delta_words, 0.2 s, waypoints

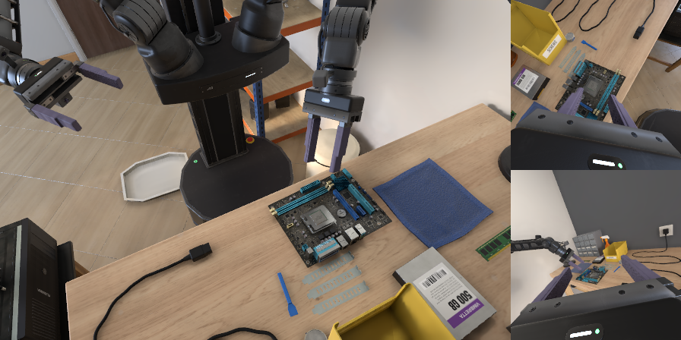R -333 374 478, 90 7 -44, -44 7 -89, 110. L 107 526 433, -15 85 -51, -68 28 67, 57. Camera 656, -5 78 62, 100 7 0

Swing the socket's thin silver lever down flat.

R near 1 tipaway 0 L left 2 up 2 away 6 tipaway 0 open 23
